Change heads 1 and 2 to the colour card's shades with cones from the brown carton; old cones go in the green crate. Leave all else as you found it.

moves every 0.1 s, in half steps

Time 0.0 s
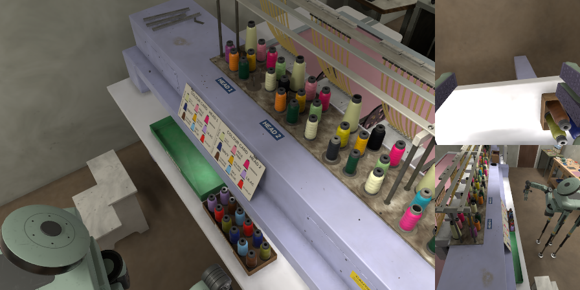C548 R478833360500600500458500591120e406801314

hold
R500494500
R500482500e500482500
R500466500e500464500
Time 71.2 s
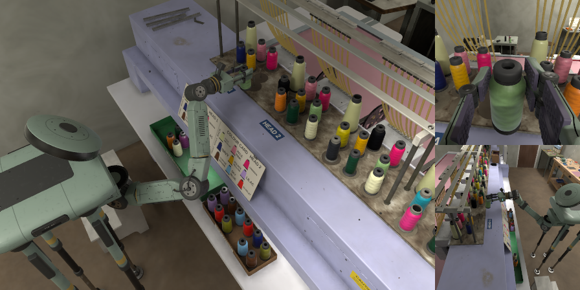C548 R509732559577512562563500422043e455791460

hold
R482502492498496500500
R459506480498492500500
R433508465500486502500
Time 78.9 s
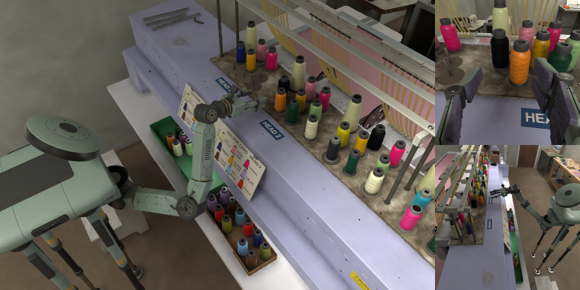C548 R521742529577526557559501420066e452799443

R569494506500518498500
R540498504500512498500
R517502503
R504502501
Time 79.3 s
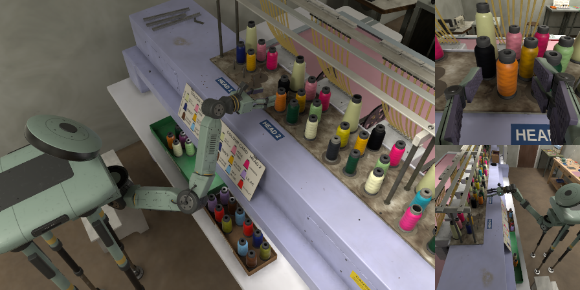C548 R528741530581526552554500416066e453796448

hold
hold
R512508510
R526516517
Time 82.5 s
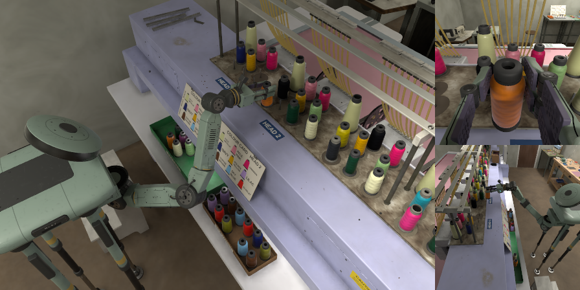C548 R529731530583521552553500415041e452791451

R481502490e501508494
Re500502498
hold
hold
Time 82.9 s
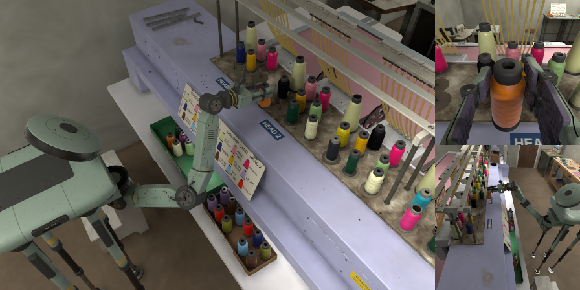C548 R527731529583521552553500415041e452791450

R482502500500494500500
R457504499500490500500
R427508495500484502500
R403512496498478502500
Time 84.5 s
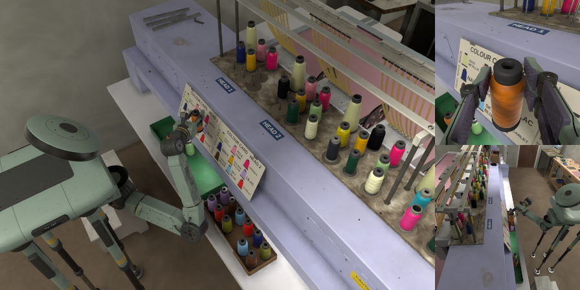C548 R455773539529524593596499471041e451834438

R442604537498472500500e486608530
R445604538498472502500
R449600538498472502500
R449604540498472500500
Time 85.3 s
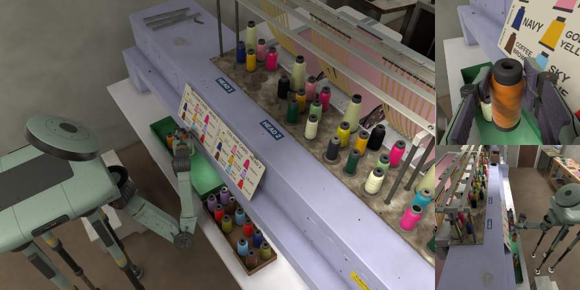C548 R433819557489524596599500512041e433880452

R465606548496474499500
R469604548496476501500
R477598536498482500500
R486592521498488498500
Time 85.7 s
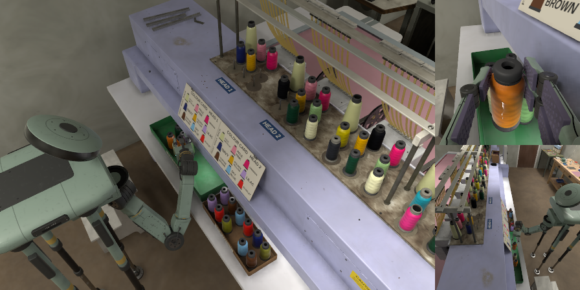C548 R427841566474525593596500527041e417895461

R494586510
R500578502
R500568500498500500500
R500560500
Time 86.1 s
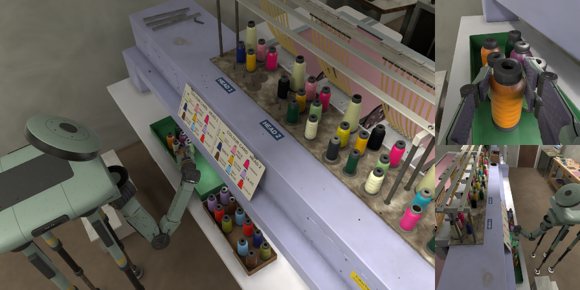C548 R427858567473525593596500528041e398905467

R500546500
R500532500498500500514
R500516500
hold
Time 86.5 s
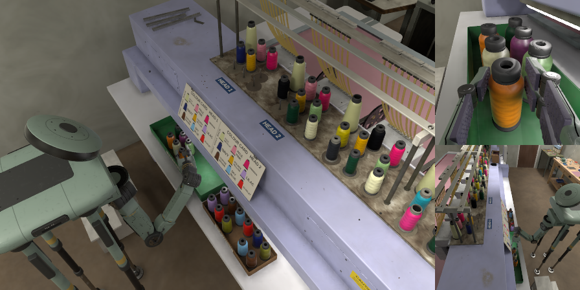C548 R427863567472526593596500528049e388908472

hold
hold
hold
hold
hold
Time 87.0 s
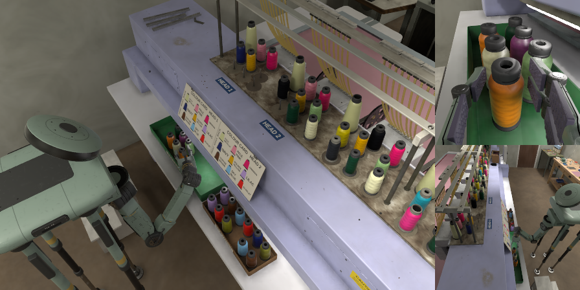C548 R427863567472526593596500528055e389908472

R503482493
R504460483
R510440469500502500500
R519428457502506500500
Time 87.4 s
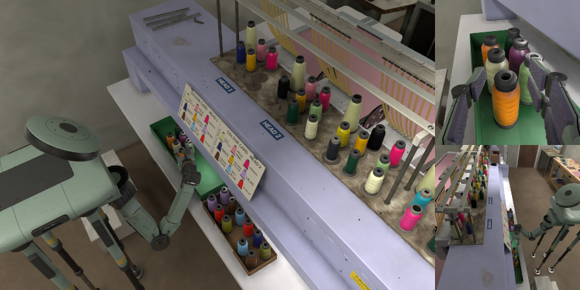C548 R429854562474526593596500527055e397905466

R536432437502514500500
R554438417502522500500
R558442410500526500500
R558442410500528500500
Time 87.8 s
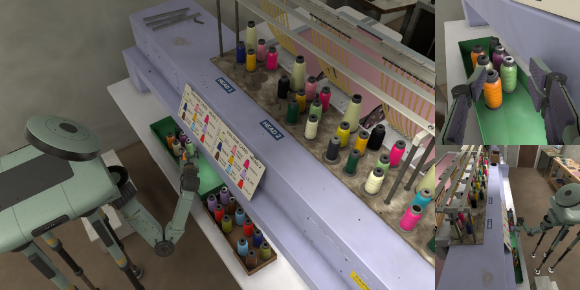C548 R440840544490527596599500511055e406900455

R557436412502528500500
R556430416502528502500
R555418421500528502500
R548410430500526500500
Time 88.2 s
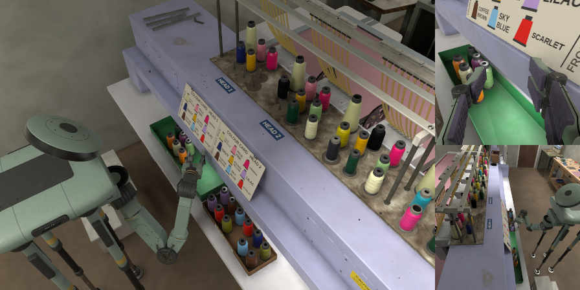C548 R451823527510527596599500490055e415890441

R547402441500528500500
R547398451502528500511
R550394458502528500500
R554392464502528500500
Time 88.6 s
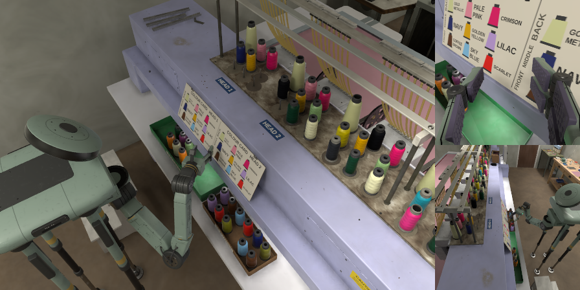C548 R462801516530527592595500469066e428870427

R555394470502528500500
R556394474502528500500
R558392475502530500500
R559396477502530498500
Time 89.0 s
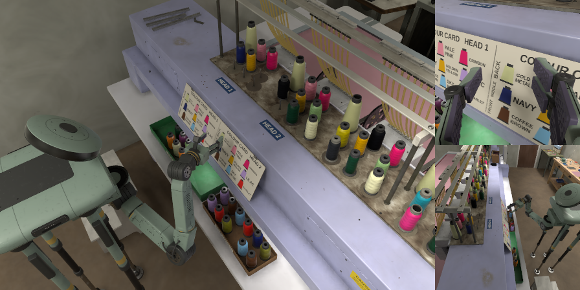C548 R474777510548526584587500450066e437845420

R565398480500532498500
R572402484500532500500
R584408492502534500500
R593420496502534498500
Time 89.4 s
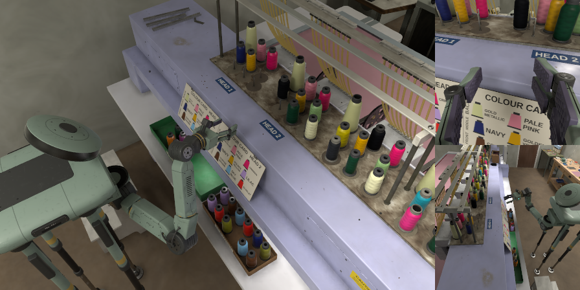C548 R491756508566527570572500431066e441820420

R603434504502534498500
R609446511502536500500
R616458518500536500500
R619470521500534498500
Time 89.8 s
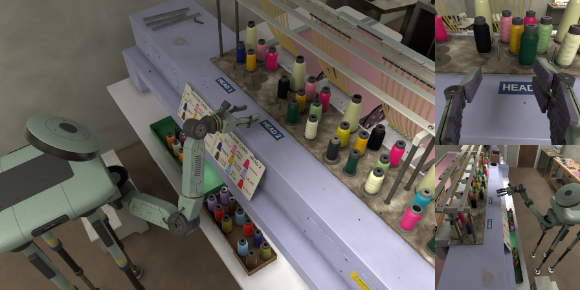C548 R514744511582527551553500415066e445802428

R616482524500532498500
R607488524500528498500
R582494519500522498500
R556498513502516498500
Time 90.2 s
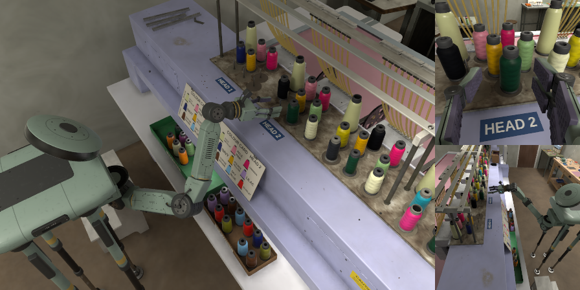C548 R534741516590527536537500407066e449792440

R529502504
R511504502500504498500
hold
hold
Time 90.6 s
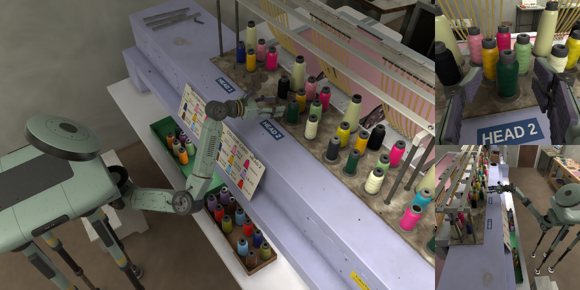C548 R537741516591526533534500406066e449791442

hold
R502502500
R502502500
R502502500
R502502500
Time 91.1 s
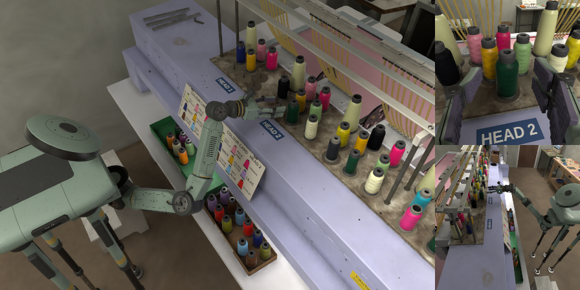C548 R537742516591526533534500406066e450792442

hold
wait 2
R513506505
R529514510
R547524517
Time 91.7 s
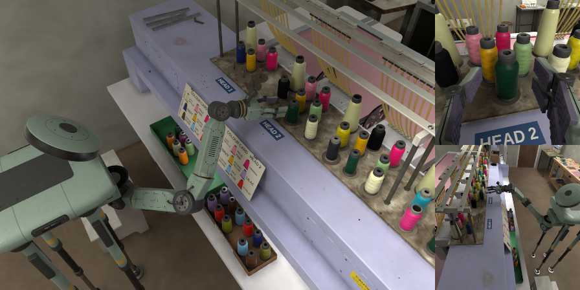C548 R540743517591526533534500406066e450792444

R558526520500500500493
R558524520
R551520520
R542514515
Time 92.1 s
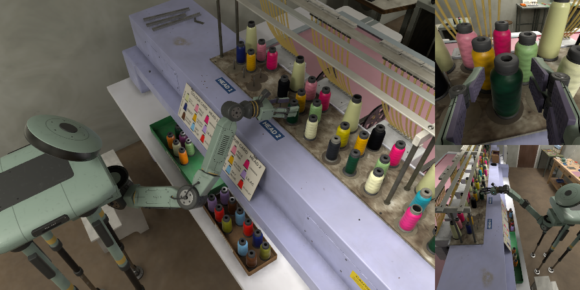C548 R552748521591526533535500406059e453793451

R533510511
R518506506
hold
hold
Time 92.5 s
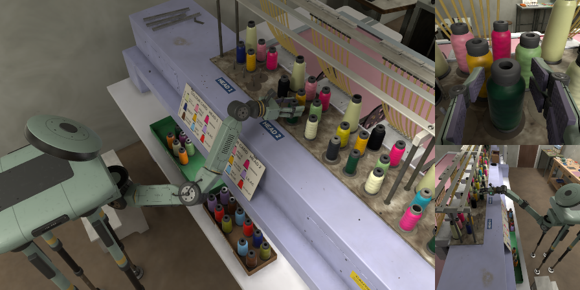C548 R557750523591526533534500406059e454794454

R500500500500500500461
hold
hold
hold
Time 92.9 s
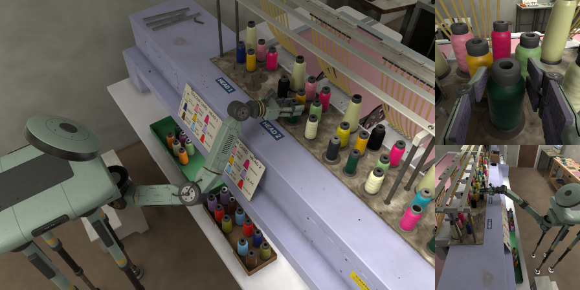C548 R557750523591526533534500406046e454794454

hold
hold
hold
hold
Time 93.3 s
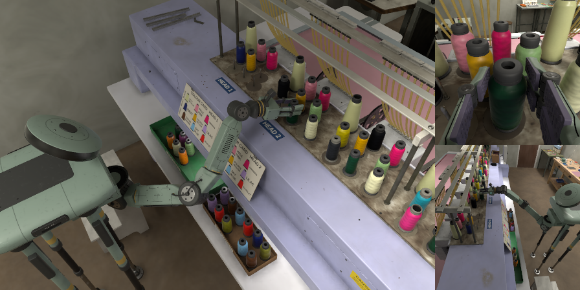C548 R557750523591526533534500406045e454794454

R500498500
R500482500
R500462500
R498438500
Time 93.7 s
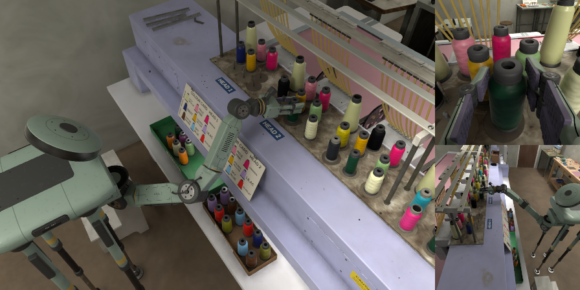C548 R557746523591526533535500406045e454791456

R495426497
R476426493
R455440483e487474495
R431466474
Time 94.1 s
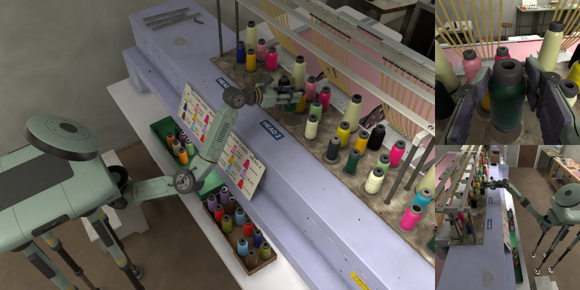C548 R552731521591526533535500406045e451781459

R418492469
R428500470
R451500482
R478504492
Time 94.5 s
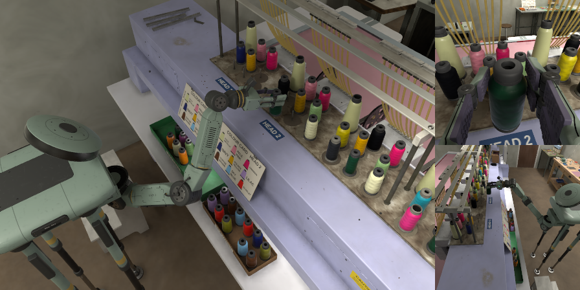C548 R537729516591525533534500406045e448783448

hold
R500502500
hold
hold
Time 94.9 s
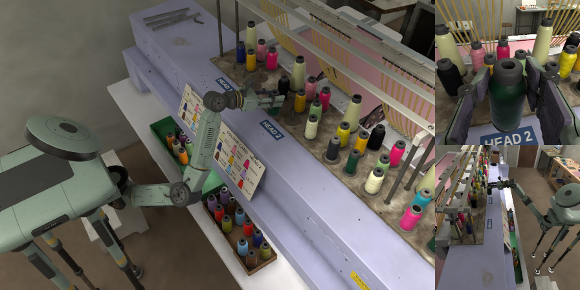C548 R536730515591526533534500406045e448783447

hold
R500498500
R498498500
hold
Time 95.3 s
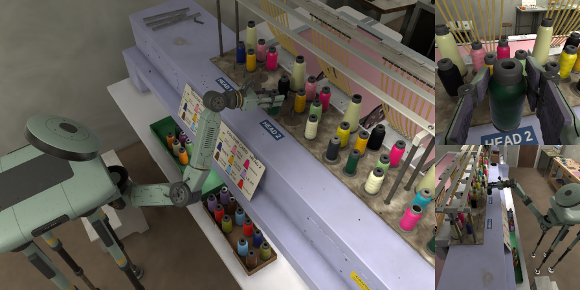C548 R536729516591526533534500406045e448783447

hold
hold
R480502500500492500500
R456506503500484500500
R425510504500474500500
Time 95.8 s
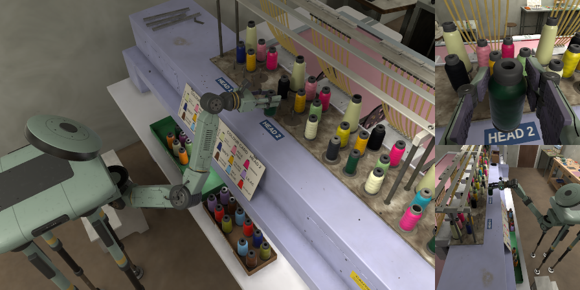C548 R531730516589526538540500408045e448785444

R401514507500464500500
R383518509500458500500
R380520512498456502500e502552469
R378528514498454502500
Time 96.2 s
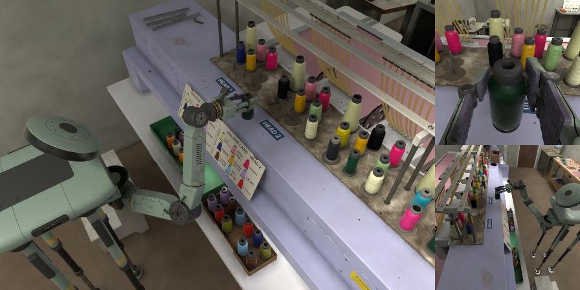C548 R507734518574525562564500423045e447796435

R383538517498456500500
R385552518498458500500
R394562523498460502500
R402574527500460502500
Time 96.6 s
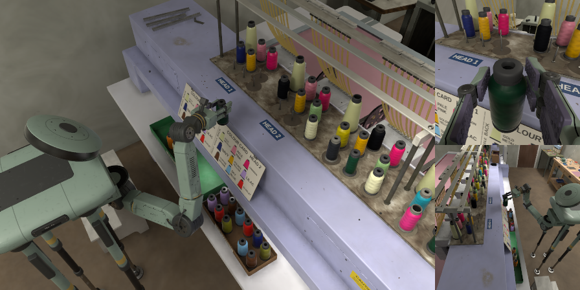C548 R483744522553526581584500446045e448809431

R412582527500464500500
R420592529498468500500e506596511
R427600532498470502500
R436604534498472502500
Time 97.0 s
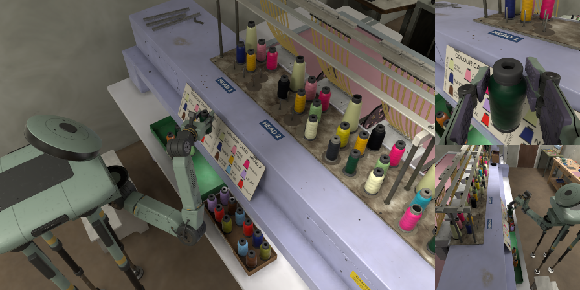C548 R465764528532525591594500467045e449830433

R440606533498474500500
R444606533498476500500
R447608532498478500500
R452612533498480500500
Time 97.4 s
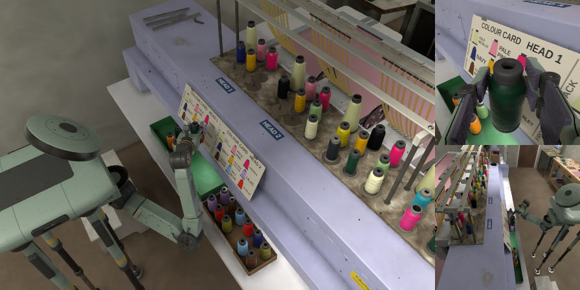C548 R453788535516526595599500484045e444853436

R456610532500482500500
R460614531500482500500
R466618530498486500500
R472616531498488500500
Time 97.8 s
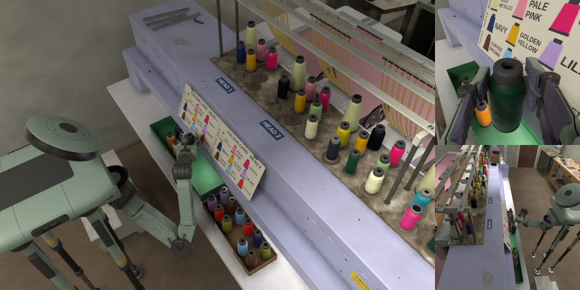C548 R444813542504525597600500496045e431878444

R476618530498490500500
R481618527498492500500
R486612521
R493602514496498501500
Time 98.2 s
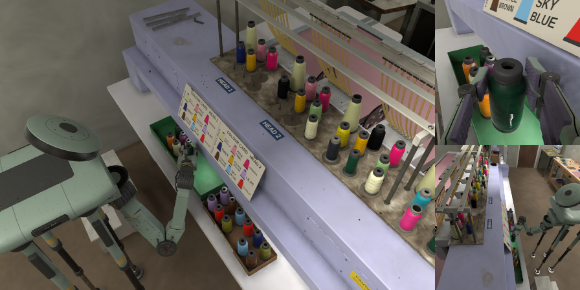C548 R440838548498524597600500502045e406900457

R497588505496498501500
R498582502
R501574506
R505552523
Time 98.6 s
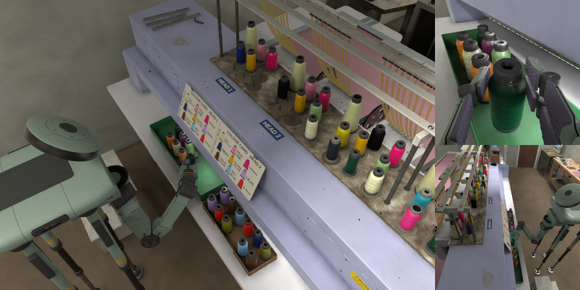C548 R439856549497525597600500503045e383909473

R509530543
R511516553
R512506555
R512502557
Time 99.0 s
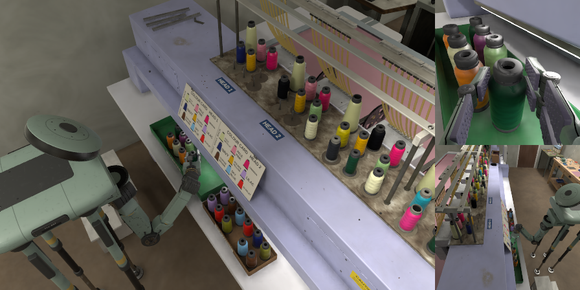C548 R441861560497526596600500504045e386908473

R513504552
R511510541
R507514525502502500510
R503510512
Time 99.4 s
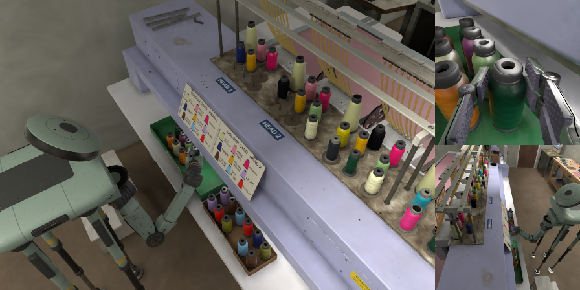C548 R444863569497526596600500503047e390907472

hold
hold
hold
hold
R502494479
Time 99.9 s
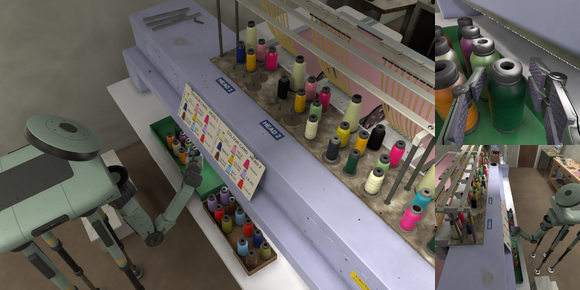C548 R444864569497526597600500503055e389908472

R501486457
R493476438
R484466426
R475454420
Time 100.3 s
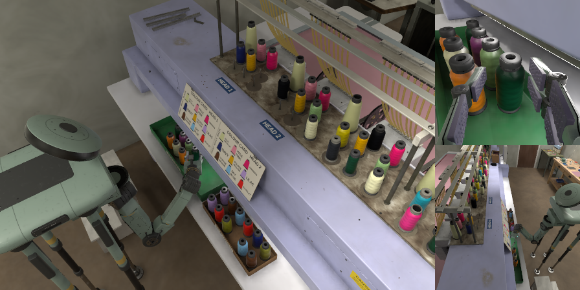C548 R442859557498526597600500502055e386908472

R473442422
R496426433498500500500
R523406438498502500500
R537396443500506500500e621432386
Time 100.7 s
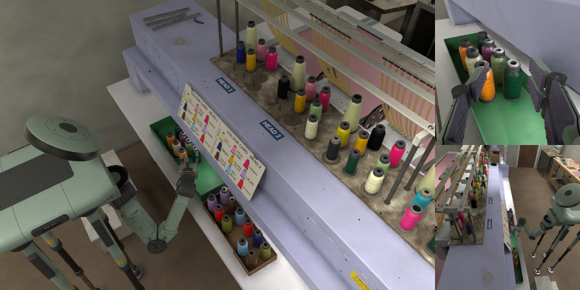C548 R442843541499527596600500501055e400903458

R539392443502510502500
R541392442502516502500
R539394445502518500500
R544392446502522500500
